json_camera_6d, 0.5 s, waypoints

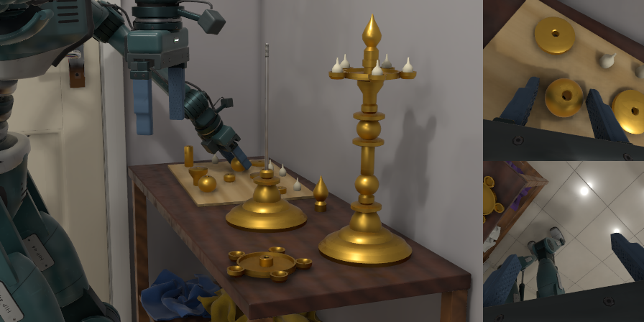R -110 -59 1082, 1 97 22, -27 22 -94, 110. L -6 2 2034, 54 67 51, 56 17 -81, 58. Base. Camera 1199, 0 -98 -22
{"right": {"position": [-0.110, -0.059, 1.082], "rotation": [0.963, 0.053, -0.263, -0.269, 0.217, -0.939], "gripper": 0.110}, "left": {"position": [-0.006, 0.002, 2.034], "rotation": [0.632, -0.721, 0.283, 0.557, 0.169, -0.813], "gripper": 0.058}, "base": [0.000, 0.000, 0.000]}

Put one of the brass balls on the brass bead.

{"right": {"position": [-0.110, -0.059, 1.082], "rotation": [0.965, 0.051, -0.256, -0.261, 0.214, -0.941], "gripper": 0.110}, "left": {"position": [-0.007, 0.002, 2.034], "rotation": [0.636, -0.720, 0.277, 0.549, 0.171, -0.818], "gripper": 0.033}, "base": [0.000, 0.000, -0.001]}
